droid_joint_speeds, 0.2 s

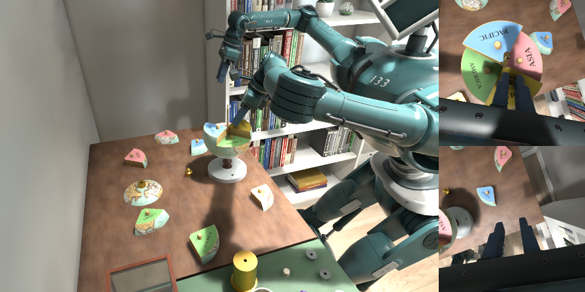R joints 132 61 -123 99 -78 75 23, 506 -336 251, 31 5 -95, 19 -98 1, 26. L joints 104 2 -95 97 -105 81 87, 448 -96 194, 46 -9 -88, -18 -98 1, 11. Torso joints 317. Base. Camera 481 727 616, 2 -85 -53, -100 -3 -1

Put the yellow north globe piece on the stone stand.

[0.00, 0.00, 0.00, 0.00, 0.00, 0.00, 0.00, 0.77, 0.00, 0.00, 0.00, 0.01, 0.00, 0.00, 0.00, 0.76, 0.000, 0.000, 0.000, 0.00]
